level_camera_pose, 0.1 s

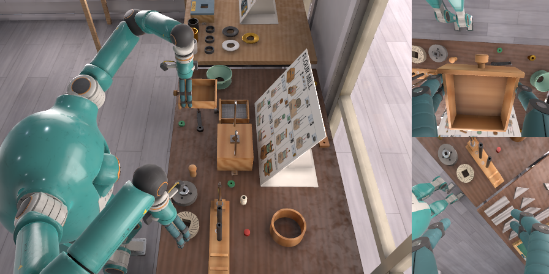R -136 873 391, 1 100 1, 79 0 -61, 107, tips 0 -63 145, 12 62 147, -12 62 146. L -97 908 927, 0 100 -1, 3 1 100, 113, tips 0 65 146, 12 -65 148, -12 -65 148. Base. Camera 1221, -3 79 62, 100 3 0
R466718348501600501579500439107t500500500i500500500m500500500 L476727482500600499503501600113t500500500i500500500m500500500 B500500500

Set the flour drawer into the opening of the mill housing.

R466718348501600501579500439108 L476727482500600499503501600098t500474503i500520503m500521503 B494479500
